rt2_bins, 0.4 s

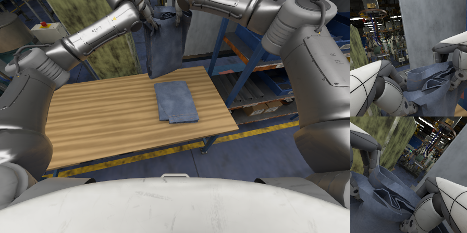R 875 0 448, 22 14 -96, 91 33 26, 10, tips 15 28 135, 26 54 136, 7 55 137, -11 52 131. L 843 98 448, 32 -45 -83, -95 -11 -31, 8, tips 15 -30 136, 26 -53 135, 8 -55 137, -11 -52 132. Base. Head 0 57. Camera 129 1 693, 54 0 -84, 0 -100 0

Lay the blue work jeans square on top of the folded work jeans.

0 128 128 128 128 128 128 255 128 128 128 128 128 128 128 128 128 128 128 128 128 128 128 128 128 128 255 128 128 128 128 128 128 128 128 128 128 128 128 128 128 128 128 128
